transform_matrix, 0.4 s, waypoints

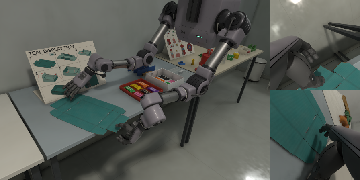R 676 -265 783, 12 -38 -92, 91 42 -5, 96, tips 15 -38 106, 29 132 105, 5 133 105, -19 133 102, -45 125 82. L 639 132 762, 35 -89 -28, -1 -30 95, 45, tips 15 -16 124, 23 -76 125, 5 -77 125, -13 -77 122, -34 -77 110. Base. Camera 997 718 1378, -52 -70 -49, -82 57 6
right matrix: -0.406 0.906 0.120 0.676 0.825 0.419 -0.379 -0.265 -0.393 -0.055 -0.918 0.783; gripper: 0.096; thumb: 0.015 -0.038 0.106; index: 0.029 0.132 0.105; middle: 0.005 0.133 0.105; ring: -0.019 0.133 0.102; little: -0.045 0.125 0.082
left matrix: 0.935 -0.015 0.353 0.639 0.333 -0.301 -0.894 0.132 0.119 0.954 -0.276 0.762; gripper: 0.045; thumb: 0.015 -0.016 0.124; index: 0.023 -0.076 0.125; middle: 0.005 -0.077 0.125; ring: -0.013 -0.077 0.122; little: -0.034 -0.077 0.110
base: 0.000 0.000 0.000

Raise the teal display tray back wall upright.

right thumb: 0.014 -0.039 0.106
left matrix: 0.932 -0.012 0.361 0.637 0.341 -0.301 -0.891 0.120 0.119 0.954 -0.277 0.763; gripper: 0.038; thumb: 0.015 -0.021 0.124; index: 0.023 -0.072 0.125; middle: 0.005 -0.072 0.125; ring: -0.013 -0.072 0.122; little: -0.034 -0.075 0.109
